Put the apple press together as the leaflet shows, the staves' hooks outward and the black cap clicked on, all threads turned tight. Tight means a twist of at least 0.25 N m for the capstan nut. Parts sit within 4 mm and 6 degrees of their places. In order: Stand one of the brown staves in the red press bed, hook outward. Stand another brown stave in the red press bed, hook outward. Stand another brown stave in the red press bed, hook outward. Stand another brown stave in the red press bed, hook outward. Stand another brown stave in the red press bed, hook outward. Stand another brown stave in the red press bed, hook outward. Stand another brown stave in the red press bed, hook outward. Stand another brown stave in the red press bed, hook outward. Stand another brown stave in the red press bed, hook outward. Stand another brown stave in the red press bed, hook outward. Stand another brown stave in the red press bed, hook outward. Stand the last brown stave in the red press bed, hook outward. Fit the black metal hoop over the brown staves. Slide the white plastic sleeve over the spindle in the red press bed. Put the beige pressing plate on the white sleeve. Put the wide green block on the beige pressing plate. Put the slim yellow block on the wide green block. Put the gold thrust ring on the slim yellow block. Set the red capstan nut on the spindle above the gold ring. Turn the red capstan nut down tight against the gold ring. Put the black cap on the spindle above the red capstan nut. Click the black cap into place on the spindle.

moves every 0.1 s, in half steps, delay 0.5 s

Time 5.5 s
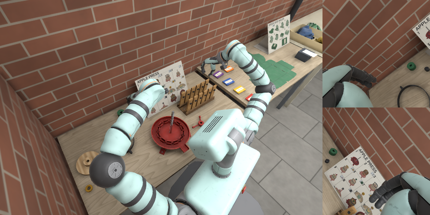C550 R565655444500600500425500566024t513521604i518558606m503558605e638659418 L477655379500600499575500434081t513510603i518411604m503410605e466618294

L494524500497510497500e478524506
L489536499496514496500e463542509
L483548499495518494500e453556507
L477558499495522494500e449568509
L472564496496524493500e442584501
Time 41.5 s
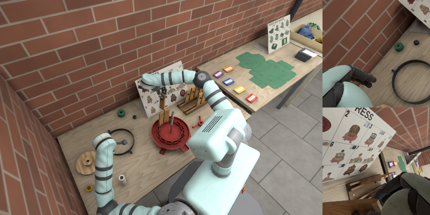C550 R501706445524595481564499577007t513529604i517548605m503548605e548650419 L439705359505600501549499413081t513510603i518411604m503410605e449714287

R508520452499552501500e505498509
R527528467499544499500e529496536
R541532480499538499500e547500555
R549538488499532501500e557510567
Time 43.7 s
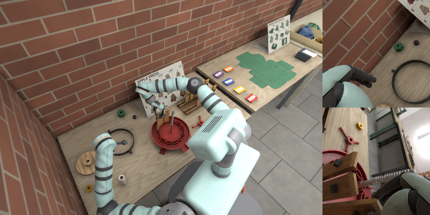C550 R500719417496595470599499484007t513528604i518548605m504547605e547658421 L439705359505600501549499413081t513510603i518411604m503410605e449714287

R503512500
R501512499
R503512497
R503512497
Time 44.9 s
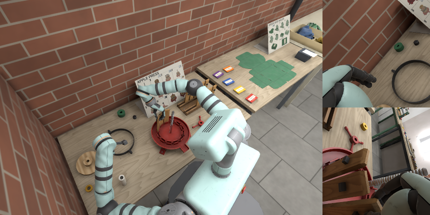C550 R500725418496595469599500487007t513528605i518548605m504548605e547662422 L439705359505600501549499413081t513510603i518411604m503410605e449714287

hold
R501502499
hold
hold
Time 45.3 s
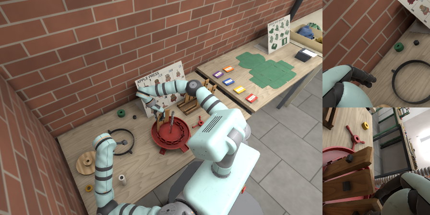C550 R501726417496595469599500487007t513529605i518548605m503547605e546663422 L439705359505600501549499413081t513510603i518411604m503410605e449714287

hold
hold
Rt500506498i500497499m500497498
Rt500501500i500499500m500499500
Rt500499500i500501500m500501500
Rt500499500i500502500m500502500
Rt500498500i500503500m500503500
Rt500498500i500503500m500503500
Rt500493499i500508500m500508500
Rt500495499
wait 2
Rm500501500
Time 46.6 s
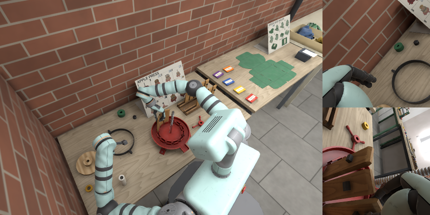C550 R500727417496595469599500487012t513526605i518550605m503550605e546663422 L439705359505600501549499413081t513510603i518411604m503410605e449714287

hold
R501488499
R501464499
R507452505500494500500
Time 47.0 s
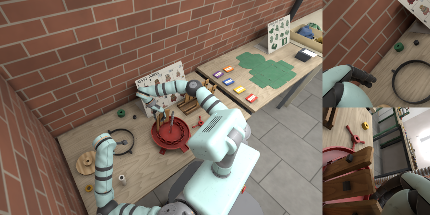C550 R501727417496595469599500487024t512521604i518558605m503557605e546663422 L439705359505600501549499413081t513510603i518411604m503410605e449714287

R515454516500482500500
R528466534500466500500
R542476556501448499500
R554486575503434500500
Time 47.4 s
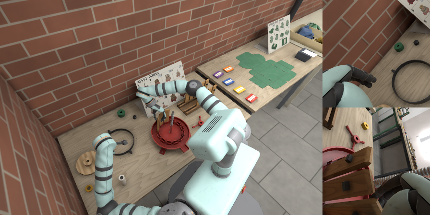C550 R500724417496595469599500487025t512521604i518558605m503558605e547661421 L439705359505600501549499413081t513510603i518411604m503410605e449714287

R563498586501428501500
R567508590500426500500
R569514591501426499500
R570520593503426500500
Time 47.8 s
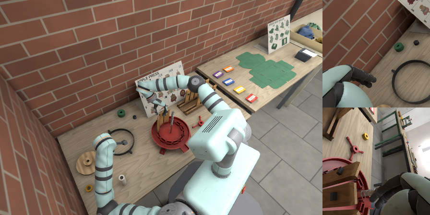C550 R505715423502595469600500506025t512521604i518558605m503558605e549651420 L439705359505600501549499413081t513510603i518411604m503410605e449714287

R569520591501426501500
R565520590501426501500
R562520587501426501500
R559520584503424500500
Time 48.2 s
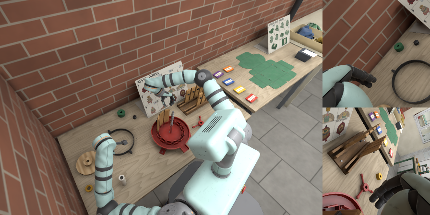C550 R519715442517595474582500557025t512521604i518558605m503558605e560645424 L439705359505600501549499413081t513510603i518411604m503410605e449714287

R554518581501424501500
R554518575501426501500
R556518571501426501500
R555514561501428501500
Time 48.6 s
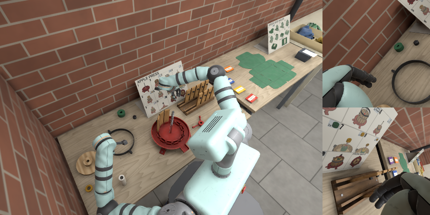C550 R533719463528595487540501592025t512521604i518558605m503558605e579644429 L439705359505600501549499413081t513510603i518411604m503410605e449714287

R554510548501434501500
R544510533501448501500
R527514518500468503500
R514514506500486503500
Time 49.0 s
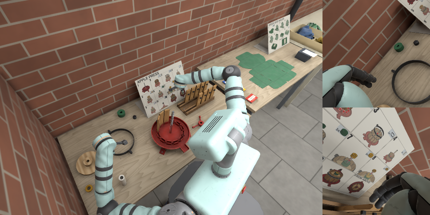C550 R545723481530595504485501599025t512521604i518558605m503558605e601648431 L439705359505600501549499413081t513510603i518411604m503410605e449714287

hold
hold
hold
hold
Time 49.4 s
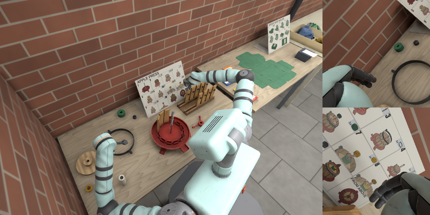C550 R555725491525595516444500583025t512521604i518558605m503558605e614651429 L439705359505600501549499413081t513510603i518411604m503410605e449714287

hold
R499502499
R497502497
hold
hold
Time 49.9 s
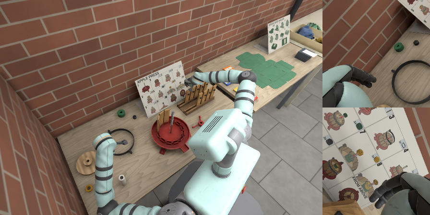C550 R556726492524596517441500581025t512521604i518558605m503558605e615652428 L439705359505600501549499413081t513510603i518411604m503410605e449714287

hold
R500520497
R500542497500498500500t500501500i500499500m500498500
R500548497t500502500m500499500
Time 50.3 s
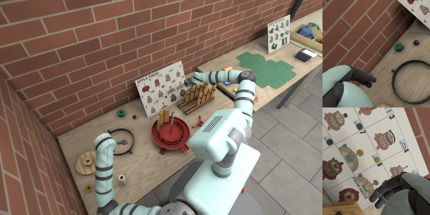C550 R556726492524596517442500581025t512521604i518558605m503558605e615652429 L439705360505600501549499413081t513510603i518411604m503410605e449714287

R501544499t501506499i499497499m500498499
R501528499t500503500i500497500m500496500
Rt500503501
Ri500498501m500496501
Rt500503500i500497500m500496500
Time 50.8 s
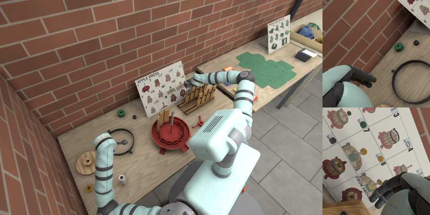C550 R555732491524596517441500581024t513521604i518558605m503557605e612654430 L439705359505600501549499413081t513510603i518411604m503410605e449714287

Rt500505500i500496500m500495500
Rt500505500i500496500m500495500
Rt500504500i500496500m500495500
Rt500499500i500496500m500500499
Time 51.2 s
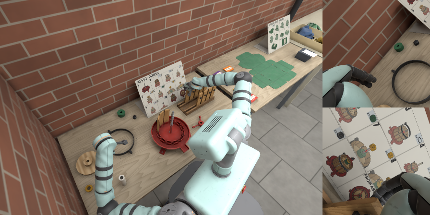C550 R556737492524596517441500581017t513525604i518555605m503553605e611655431 L439705360505600501549499413081t513510603i518411604m503410605e449714287

Ri500495500m500501499
Rt500505498i500499499m500498499
Rt501511497i499498498m500496499
Rt501515496i499496498m500495499
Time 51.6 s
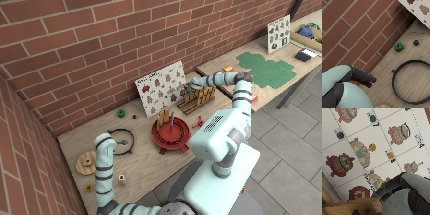C550 R556737492524596517441500581009t513528605i518551605m503549606e611655431 L439705359505600501549499413081t513510603i518411604m503410605e449714287

Rt501513496i499494498
R500496497m501494498
R500474497t501511497
R500452494
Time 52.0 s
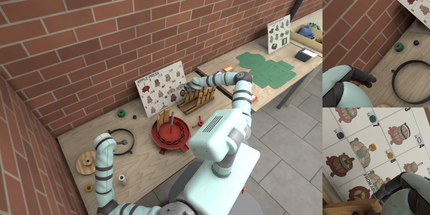C550 R556737492524596517441500581008t513528605i518548605m503549605e611655431 L439705359505600501549499413081t513510603i518411604m503410605e449714287

R498446480
R495452459
R490456429
R485456403500502500500
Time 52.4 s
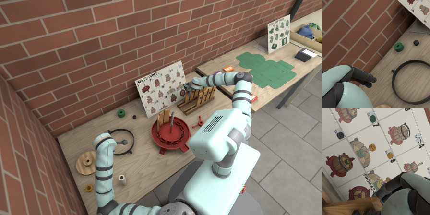C550 R556736492524596517441500581007t513530604i517549605m503548606e612654430 L439705360505600501549499413081t513510603i518411604m503410605e449714287

R482458390500506500500
R479460384499514499500
R474462384499526499500
R471466387499540499500e446464511
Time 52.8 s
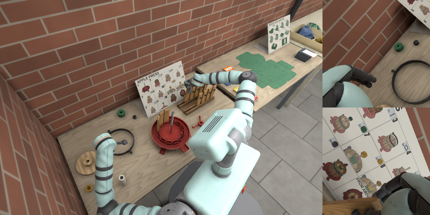C550 R555725485524596517441500581006t514530605i517549605m504548606e619651427 L439705359505600501549499413081t513510603i518411604m503410605e449714287

R468468386499556499500t499511496e409450515
R465470386500566500500e383442511
R461476387500572500500e362448503
R458480387499574499500e361460495
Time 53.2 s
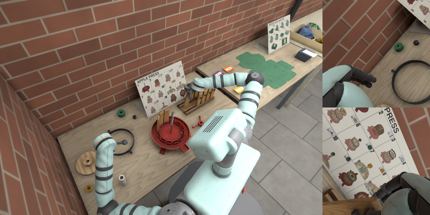C550 R551715462525596516447499585006t514530605i517549605m504548606e621649425 L439705359505600501549499413081t513510603i518411604m503410605e449714287

R456488386499574499500
R452492387499570499500
R446500390499568499500
R440508398499568499500
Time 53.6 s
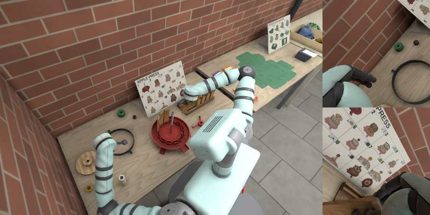C550 R543708437529596505487499599006t513530605i517549605m504548606e598638427 L439705360505600501549499413081t513510603i518411604m503410605e449714287

R429516424497568500500
R419522457499566501500
R412530495499560501500
R415534525499554501500
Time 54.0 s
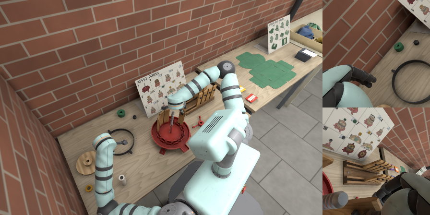C550 R533705413528596489539499592006t513530605i517549605m504548606e571636424 L439705359505600501549499413081t513510603i518411604m503410605e449714287

R429534534500544500500
R446532530501532501500
R469532517503518503500t499511496i500494498m500494497e476534494
R488532505e491530502
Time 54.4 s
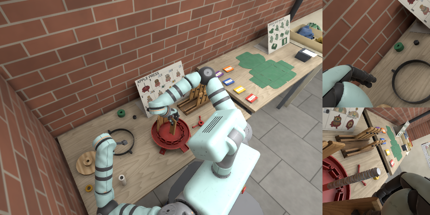C550 R517709399520595477578499562006t513530605i517549605m504548606e552645420 L439705359505600501549499413081t513510603i518411604m503410605e449714287

R499520501e496522504
R500508500499500501500e500504500
Re499500499
hold
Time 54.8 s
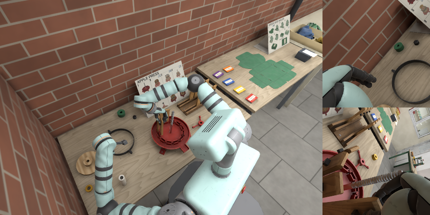C550 R502715406513595472593498537006t513530605i517549605m504548606e543653417 L439705359505600501549499413081t513510603i518411604m503410605e449714287

hold
hold
hold
R504502499
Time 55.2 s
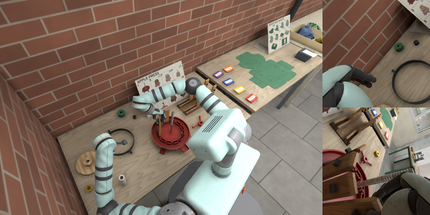C550 R501719406512595472593499536006t513529605i517549605m504548605e543656417 L439705359505600501549499413081t513510603i518411604m503410605e449714287

R506502500
hold
hold
hold
R500502500501494501500t498511497m500494497
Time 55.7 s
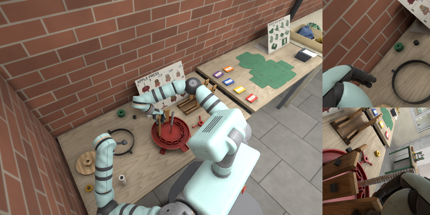C550 R501719406512595472593499536006t513529605i517549605m504548605e543656417 L439705359505600501549499413081t513510603i518411604m503410605e449714287

R500504500500484503500
R500506500500482503500
R501510499
R501512499
R501512499
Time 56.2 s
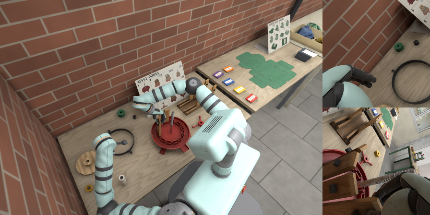C550 R502719406512595472593499536006t513529605i517549605m503548605e543655417 L439705359505600501549499413081t513510603i518411604m503410605e449714287

R501512499
R501500499
hold
hold
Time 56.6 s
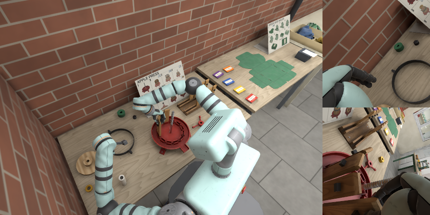C550 R501720406513596473589501545007t512529605i517549605m503547605e543656417 L439705359505600501549499413081t513510603i518411604m503410605e449714287

hold
hold
hold
R504494499498502504500
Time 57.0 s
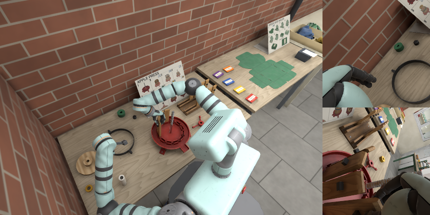C550 R501721406513596473589501545007t512529605i517548605m503547605e543656417 L439705359505600501549499413081t513510603i518411604m503410605e449714287

R506488500497504505500
R506490500
hold
Rt501511496i500496498
hold
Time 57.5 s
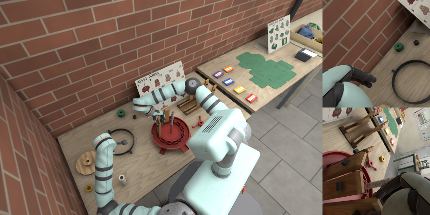C550 R501721406512596473590501545007t512529605i517548605m503547605e544656418 L439705359505600501549499413081t513510603i518411604m503410605e449714287

hold
hold
hold
R500506500
